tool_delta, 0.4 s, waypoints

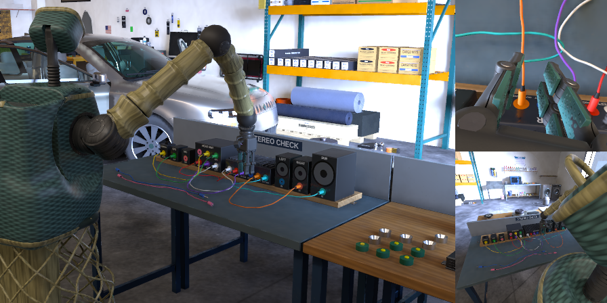R 87 612 2351, 0 100 0, -60 0 80, 30. Camera 711, 0 22 98, 100 -1 0

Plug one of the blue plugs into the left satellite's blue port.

R569519489500498552500
